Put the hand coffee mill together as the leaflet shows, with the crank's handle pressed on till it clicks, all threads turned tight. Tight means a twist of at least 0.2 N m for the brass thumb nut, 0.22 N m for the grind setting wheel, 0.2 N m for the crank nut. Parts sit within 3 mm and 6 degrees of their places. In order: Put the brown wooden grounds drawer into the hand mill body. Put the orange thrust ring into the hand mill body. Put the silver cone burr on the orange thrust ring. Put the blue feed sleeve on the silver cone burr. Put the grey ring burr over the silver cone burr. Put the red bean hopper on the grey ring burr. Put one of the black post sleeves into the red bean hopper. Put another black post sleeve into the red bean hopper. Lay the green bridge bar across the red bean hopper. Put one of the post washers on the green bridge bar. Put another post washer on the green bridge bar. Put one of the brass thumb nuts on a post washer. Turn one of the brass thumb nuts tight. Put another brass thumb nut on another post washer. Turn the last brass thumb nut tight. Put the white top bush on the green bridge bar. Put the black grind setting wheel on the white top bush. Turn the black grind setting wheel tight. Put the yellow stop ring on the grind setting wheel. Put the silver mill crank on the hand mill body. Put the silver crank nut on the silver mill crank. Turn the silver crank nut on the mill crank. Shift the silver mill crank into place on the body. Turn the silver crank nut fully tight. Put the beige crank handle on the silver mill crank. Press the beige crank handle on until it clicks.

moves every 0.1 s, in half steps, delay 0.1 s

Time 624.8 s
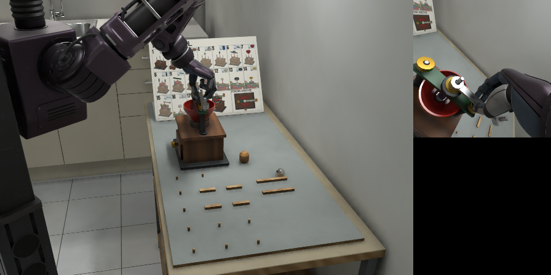C527 R495604521501600495598500518009t511526605i520548605m504548605r491536547l482536543e493516472

Rt500497500i500504500m500503500
Rt500496499i500505500m500505500
Rt501494499i500509500m500509500r500498502l500498502
Rt501497499i500506500m501507500r501497503l501497503
Rr500500504l500499503
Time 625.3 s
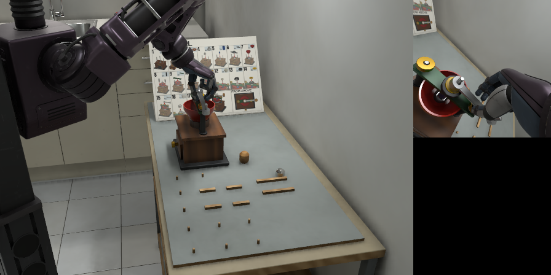C527 R495604521501600495598500518020t511521605i520554605m504553606r491536547l481535543e493516472

Rt501501500r500500503l500500502
Rr500500502l500500502
Rr500500502
Rr500500502
Rl501500501
Rr500500502l501500501
R497484502l500500501
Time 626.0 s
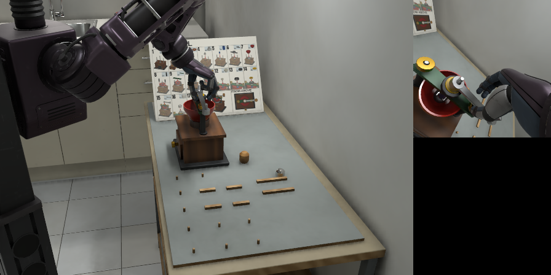C527 R495604521501600495598500518024t513521604i520557605m505558606r492534553l482533547e493516472

R497458502r500500502l500500501
R515454494t500494500i500507500m500507500l500500501e494476463
R545476481503500500500l500500501e511494449
R573514469e533524443
R590542464e554558438
